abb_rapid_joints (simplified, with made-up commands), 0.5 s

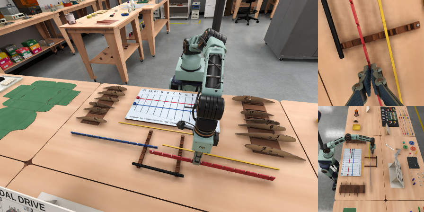R joints -19 62 -29 46 25 72 89, 716 89 34, 7 -3 -100, -100 1 -7, 3. Torso joints 411. Base. Camera 1022 50 611, -70 -23 -68, -24 97 -7
MoveAbsJ [-19.2,62.4,-29.2,46.5,25.0,72.2,88.7], v10, fine, tool0;
g_MoveTo 3.1;
Set_torso [411.3];
Set_base [0.0,0.0,0.0];

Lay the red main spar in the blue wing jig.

MoveAbsJ [-23.2,46.2,-30.8,72.3,22.5,64.3,82.2], v300, fine, tool0;
g_MoveTo 0.0;
Set_base [0.0,-0.2,0.0];
